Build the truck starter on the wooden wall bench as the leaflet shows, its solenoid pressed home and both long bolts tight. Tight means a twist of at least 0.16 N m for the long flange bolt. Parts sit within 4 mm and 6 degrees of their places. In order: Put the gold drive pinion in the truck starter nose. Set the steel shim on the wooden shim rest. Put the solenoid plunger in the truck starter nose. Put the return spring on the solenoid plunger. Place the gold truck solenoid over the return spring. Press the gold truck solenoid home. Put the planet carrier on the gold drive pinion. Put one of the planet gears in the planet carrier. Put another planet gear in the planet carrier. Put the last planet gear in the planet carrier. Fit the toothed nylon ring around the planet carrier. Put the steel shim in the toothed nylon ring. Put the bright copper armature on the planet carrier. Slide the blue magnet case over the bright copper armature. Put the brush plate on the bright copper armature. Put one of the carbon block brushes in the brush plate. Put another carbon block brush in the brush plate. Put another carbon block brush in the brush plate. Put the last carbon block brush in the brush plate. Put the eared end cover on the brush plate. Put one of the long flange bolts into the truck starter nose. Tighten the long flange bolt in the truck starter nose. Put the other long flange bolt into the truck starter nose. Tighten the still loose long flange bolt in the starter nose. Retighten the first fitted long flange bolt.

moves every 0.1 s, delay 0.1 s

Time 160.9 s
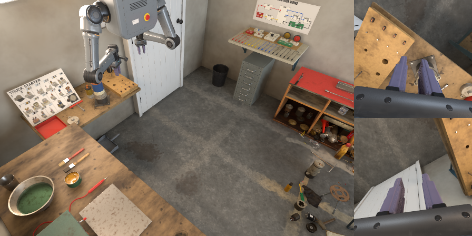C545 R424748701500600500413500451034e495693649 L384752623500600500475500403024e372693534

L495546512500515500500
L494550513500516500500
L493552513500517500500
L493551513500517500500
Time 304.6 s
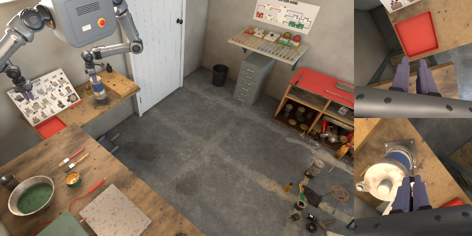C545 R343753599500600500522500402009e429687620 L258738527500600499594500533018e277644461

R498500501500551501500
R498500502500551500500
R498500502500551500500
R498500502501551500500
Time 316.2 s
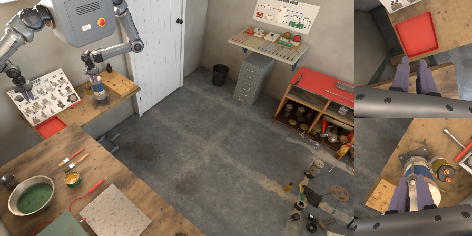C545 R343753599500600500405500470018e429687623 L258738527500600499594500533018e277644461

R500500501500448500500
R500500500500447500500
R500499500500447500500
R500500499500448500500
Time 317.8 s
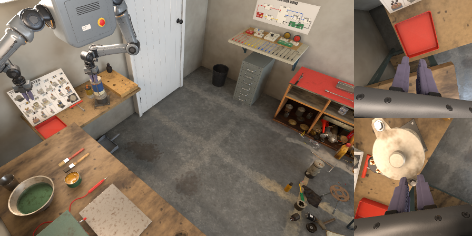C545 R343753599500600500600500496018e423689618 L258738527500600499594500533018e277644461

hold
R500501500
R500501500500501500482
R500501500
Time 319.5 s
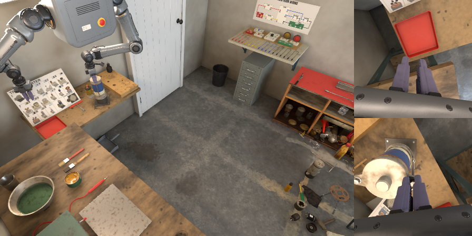C545 R343754599500600500527500404009e429687620 L258738527500600499594500533018e277644461

R498500501500552500500
R498500502501552500500
R498500502501552500500
R499500502501553500500
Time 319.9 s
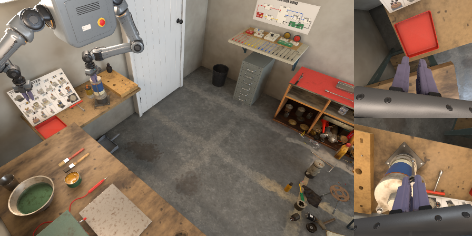C545 R343754599501600500459500409009e430687621 L258738527500600499594500533018e277644461

R499500502501553500500
R499500502501552500500
R499500503501552500500
R499500503501552500500
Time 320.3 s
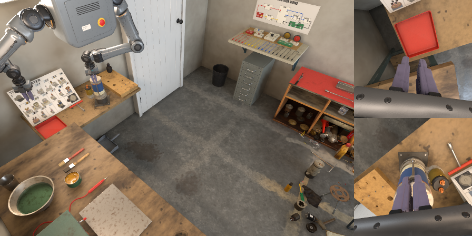C545 R343754599500600499403500476009e429687623 L258738527500600499594500533018e277644461

R499499503501553500500
R500499503501553500500
R500499503500552500500
R500499503500552500500
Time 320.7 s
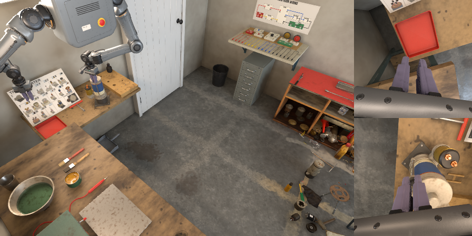C545 R343754599500600499411500545009e426688623 L258738527500600499594500533018e277644461

R500499503501552499500e491503504
R500499502501552499500
R501499502501553499500
R501499502500553500500
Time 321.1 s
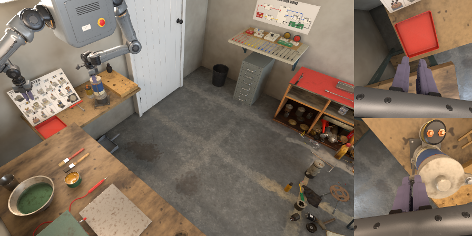C545 R343754599500600500480500598009e422689622 L258738527500600499594500533018e277644461

R501499502500552500500
R501499502500548499500e489502502
R501499501500530499500
hold
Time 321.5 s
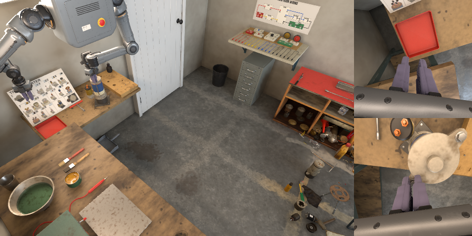C545 R343754599500600500551501586009e418690620 L258738527500600499594500533018e277644461

R501499501500501500500
hold
hold
R501499501500499499510
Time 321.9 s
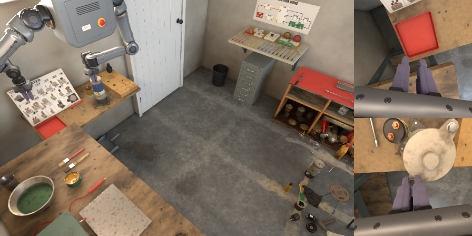C545 R343754599500600500555501584009e418690619 L258738527500600499594500533018e277644461

R501499501500499499509
hold
hold
R499500500500495500500
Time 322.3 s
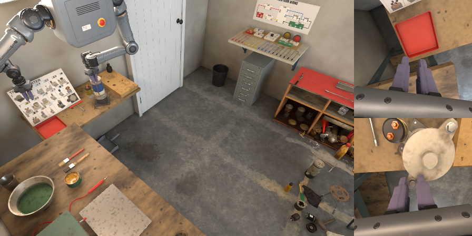C545 R343753599500600499555500584019e418690621 L258738527500600499594500533018e277644461

R499500499500477500500
R500500500500458500500
R501500500500449500500
R501500500500447501500
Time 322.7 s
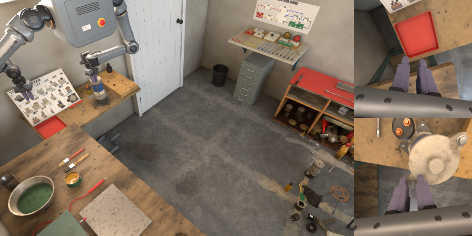C545 R343753599501600500514500599018e421689623 L258738527500600499594500533018e277644461

R500500500500447501500
R500500500500448500500
R499500500500448500500
R500500500499448500500
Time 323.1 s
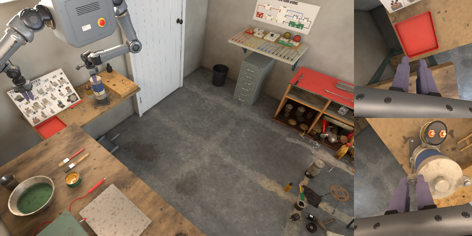C545 R343753599500600500438500578018e425688624 L258738527500600499594500533018e277644461

R501500500499448500500
R500500499500448500500
R499500500500448500500
R500499500499448500500
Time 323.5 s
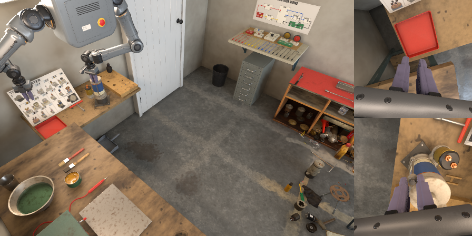C545 R343754599500600500402500520018e428687623 L258738527500600499594500533018e277644461

R501500499499448500500
R500500499500447500500
R499500501500447500500
R500500501500448500500
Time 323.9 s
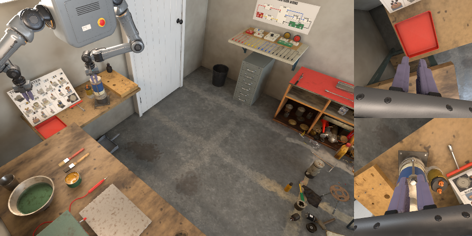C545 R343753599500600500424500434018e429687622 L258738527500600499594500533018e277644461

R500500499499448500500
R500500499499448500500
R500500500500448500500
R500500501500448500500
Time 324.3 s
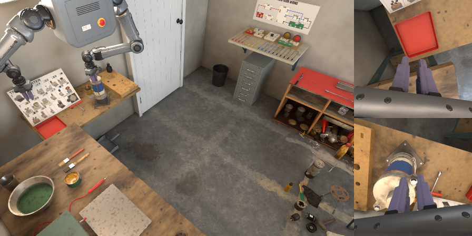C545 R343753599500600500485500401018e429687621 L258738527500600499594500533018e277644461

R500500500500448500500
R500500499500448500500e491503495
R500500501500447500500
R500500500500447500500
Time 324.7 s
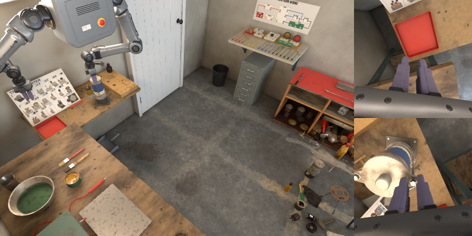C545 R343753599500600500568500427018e426688619 L258738527500600499594500533018e277644461

R500500499500448500500
R500500500500452500500
R500500500500470500500
hold
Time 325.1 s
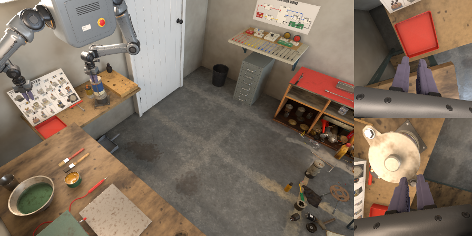C545 R343753599499600500600501492018e422689619 L258738527500600499594500533018e277644461

hold
R500500500
R500500500500500499500
hold
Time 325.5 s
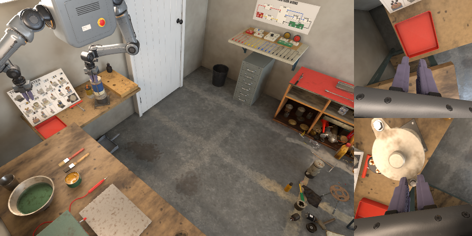C545 R343753599500600500600500495018e422689619 L258738527500600499594500533018e277644461

R500501500500499500500
hold
R500500500500500500482
hold
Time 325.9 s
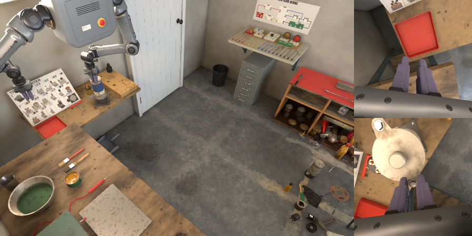C545 R343754599500600500600500496018e422689618 L258738528500600499594500533018e277644461

hold
hold
hold
hold
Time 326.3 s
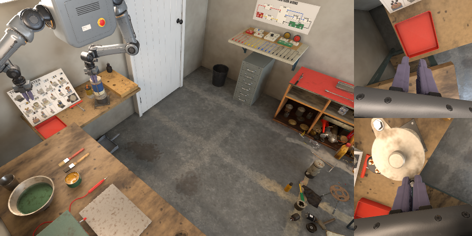C545 R343754599500600500600500496009e422689618 L258738527500600499594500533018e277644461

R500500500500512500500
R500500500500534500500
R500500500500549500500
R499500500500554500500
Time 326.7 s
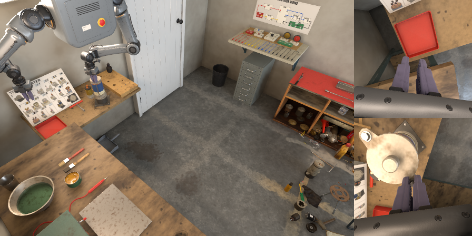C545 R343754599500600500593500463009e423689618 L258738527500600499594500533018e277644461

R499500500500554500500
R499500500500553500500
R499500501500553500500
R499500501500554500500
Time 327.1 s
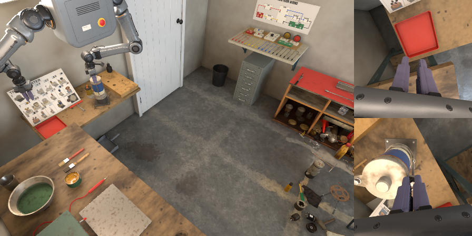C545 R343754599501600500536500407009e428687620 L258738527500600499594500533018e277644461

R499500501500554500500
R498500501500554500500
R498500502501554500500
R499499502501554500500
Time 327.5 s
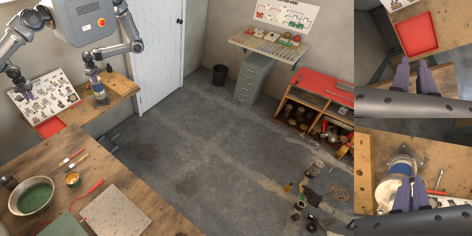C545 R343754599501600500446500416009e430687621 L258738527500600499594500533018e277644461

R499499502501554500500
R499499502501554500500
R499499502501553500500
R499499503501553500500
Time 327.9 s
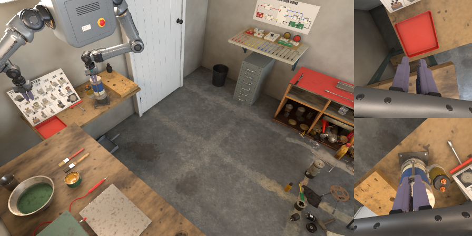C545 R343754599500600500402500482009e429687623 L258738527500600499594500533018e277644461

R499499503501554500500
R500499503501554500500
R500499503500554500500
R500499503500554500500e494501501
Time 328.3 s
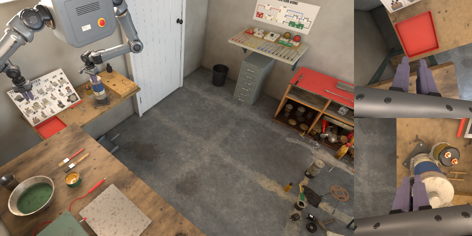C545 R343754599500600499414500551009e427688623 L258738527500600499594500533018e277644461

R500499502501554499500
R500499502501554499500
R501499502500542500500
R500499502500521500500
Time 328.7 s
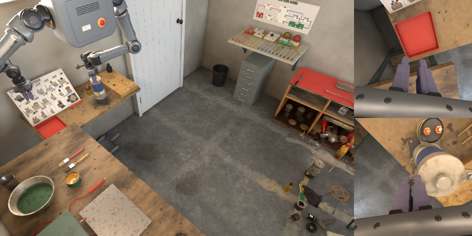C545 R343754599500600500481500598009e423689622 L258738527500600499594500533018e277644461

hold
hold
R500499502500500500510
R500499502500500500509
hold
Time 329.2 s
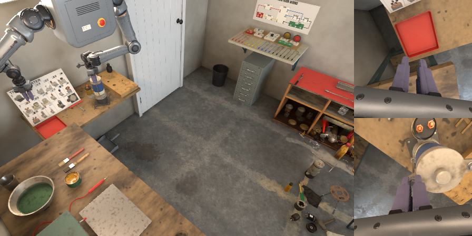C545 R343754599500600499487501599009e422689622 L258738527500600499594500533018e277644461

hold
hold
hold
hold
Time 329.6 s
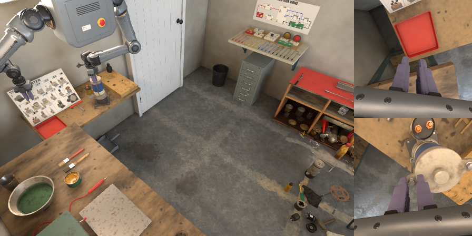C545 R343754599500600499487501599018e422689622 L258738527500600499594500533018e277644461

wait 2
R499494499
R499488500
R500485501
R500485503500499500500
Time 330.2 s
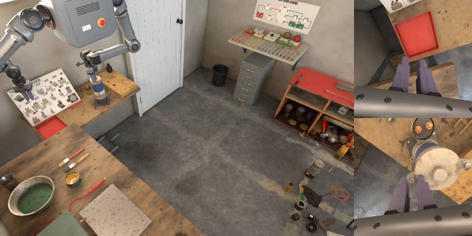C545 R343749599500600500486500599018e420688629 L258738528500600500594500533018e277644461

R496489515500495500500
R492494528500491500500
R490499537500487500500
R489502541500485500500
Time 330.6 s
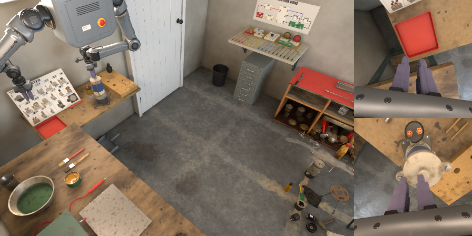C545 R340746608500600500477500597018e420688631 L258738527500600500594500533018e277644461

R490505537500487500500
R493506527500491500500
R496507515501495500500
R498509508501498500500
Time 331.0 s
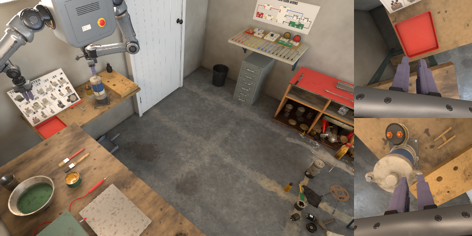C545 R337748622500600499461501592018e421689622 L258738527500600499594500533018e277644461

R499507503
R500505500
hold
hold
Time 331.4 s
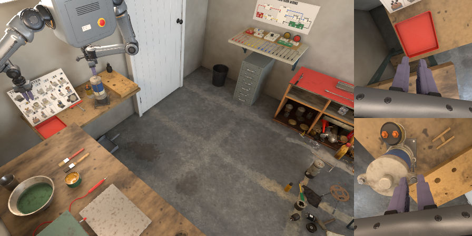C545 R336751623500600500460500592018e421689619 L258738527500600499594500533018e277644461

hold
R500502500500499500500
R499505501
R499506501
R499505501
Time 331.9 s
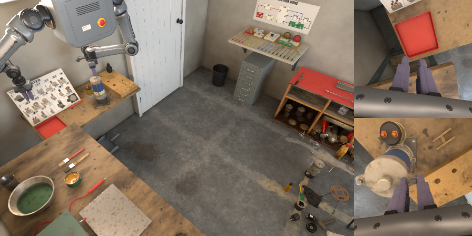C545 R336753623500600500459500591018e420690617 L258738527500600499594500533018e277644461

R500503500
hold
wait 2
R500501500500499500500
R500501501500499501482
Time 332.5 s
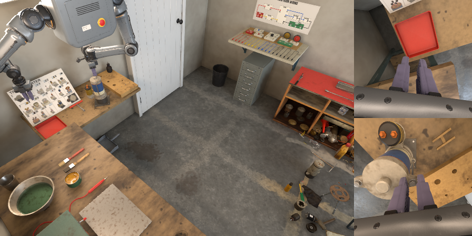C545 R336754623500600500459500591018e420690616 L258738527500600499594500533018e277644461

hold
hold
hold
R500500500
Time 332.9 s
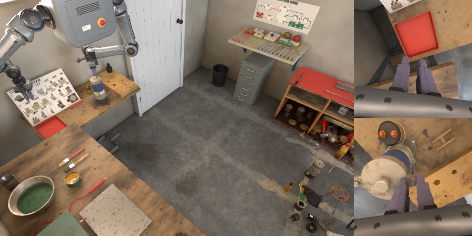C545 R336754624500600500458500591013e421689614 L258738527500600499594500533018e277644461

hold
R500500501500503500500
R500500501500520500500
R500500501500537500500
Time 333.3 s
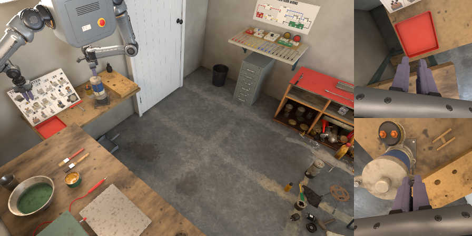C545 R336754623500600500463500593009e420690614 L258738527500600499594500533018e277644461

R499500501501545500500
R499500500500543500500
R499500500500527500500
R500500500500510500500
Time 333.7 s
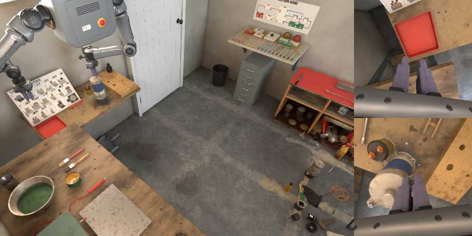C545 R336754624500600500518500598009e417690615 L258738527500600499594500533018e277644461

hold
hold
R500500500500500500510
R500500500500500500509
hold
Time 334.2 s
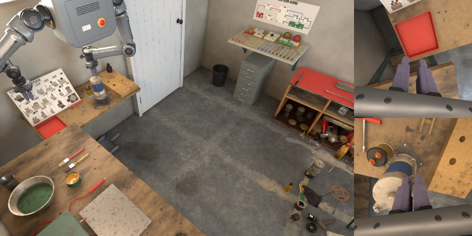C545 R336754624500600500526500597009e416690615 L258738527500600499594500533018e277644461

hold
hold
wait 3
R500494500
R500488501500500500540
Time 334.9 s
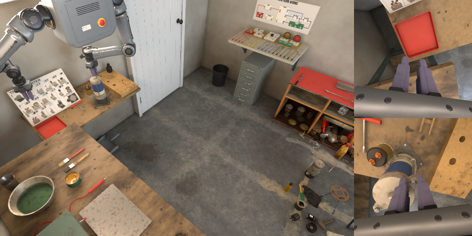C545 R336754624500600500526500597018e416690615 L258738527500600499594500533018e277644461

R501487508500500500540e503498524
R502488514500500499540e504497518
R503488526500500499535e504497515
R503486537e503498513
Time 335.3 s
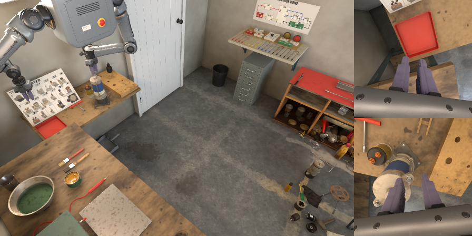C545 R337749627500600500526500597040e417689625 L258738527500600499594500533018e277644461

R504485542e502499512
R504485544e500498512
R505486544e499498512
R504486542e497498512
